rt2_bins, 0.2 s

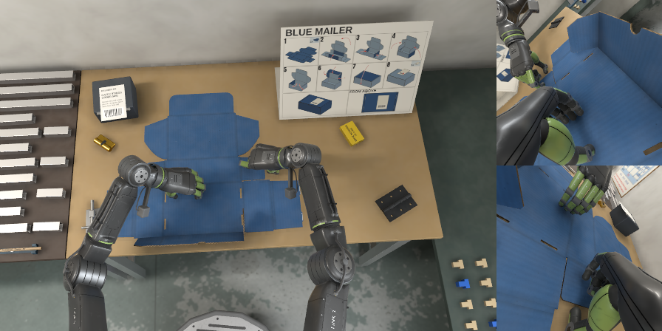R 646 -77 -2, 12 8 -99, 10 99 9, 29, tips 15 17 107, 16 77 107, 6 43 74, -10 40 66, -21 39 60. L 542 130 17, 2 0 -100, -13 99 0, 48, tips 15 -15 124, 21 -79 125, 4 -79 125, -12 -79 122, -27 -81 109. Base. Camera 176 -85 1290, 35 3 -94, 8 -100 0

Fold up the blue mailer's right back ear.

0 127 130 128 128 128 128 178 128 128 128 128 128 128 128 128 128 128 128 128 128 128 128 128 128 128 128 128 128 128 128 128 128 128 128 128 128 128 128 128 128 128 128 128 128 128 128 128
